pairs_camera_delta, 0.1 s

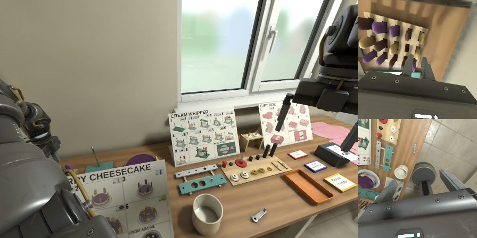R 306 37 332, 0 88 47, 77 30 -57, 110. L -607 213 696, 0 88 47, -13 -47 87, 22. Base. Camera 1357, 0 -88 -47

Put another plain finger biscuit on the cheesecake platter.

R: position x=+0 y=+0 z=+0 | L: position x=+0 y=+13 z=+6 | base forward=+0 left=+0 turn_left=+0.0
